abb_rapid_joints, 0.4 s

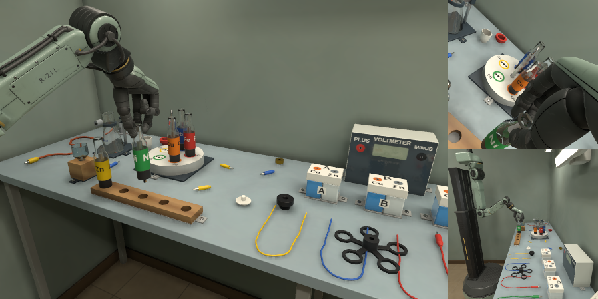R joints 12 -5 126 17 -87 -24, 500 -11 205, 1 0 -100, 96 29 1, 15, tips 19 36 148, 31 69 150, 8 71 149, -13 49 72. Torso joints 787. Base. Camera 20 -583 427, 78 51 -37, 54 -84 -1
MoveAbsJ [11.9,-5.3,125.8,16.9,-86.8,-24.4], vmax, fine, tool0;
g_MoveTo 15.0;
Set_thumb [18.7,36.3,148.1];
Set_index [30.8,69.5,150.1];
Set_middle [8.4,71.3,149.3];
Set_ring [-13.3,48.6,72.3];
Set_torso [787.1];
Set_base [0.0,0.0,0.0];

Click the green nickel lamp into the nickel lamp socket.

MoveAbsJ [5.8,7.9,112.9,21.8,-89.6,-31.3], vmax, fine, tool0;
g_MoveTo 0.0;
Set_thumb [22.7,66.3,137.2];
Set_index [27.8,52.5,144.1];
Set_middle [7.4,58.3,143.3];
Set_ring [-13.3,50.2,68.3];
Set_base [-0.1,0.0,0.0];
